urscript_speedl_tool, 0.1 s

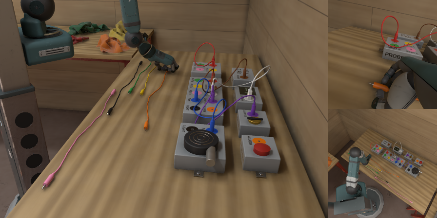R 20 483 1303, 15 87 47, 95 0 -31, 7, tips 18 31 107, 18 63 107, 6 43 74. Base. Camera 481, 0 46 89, 100 0 0

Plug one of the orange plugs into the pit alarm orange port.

speedl(in_tool([0.000, 0.000, 0.000, 0.00, 0.00, 0.00]), a=5)
rq_move(248)
set_thumb([0.000, -0.010, -0.010])
set_index([0.000, 0.020, -0.010])
set_middle([0.000, 0.000, 0.000])
set_base([0.000, 0.000, 0.00])
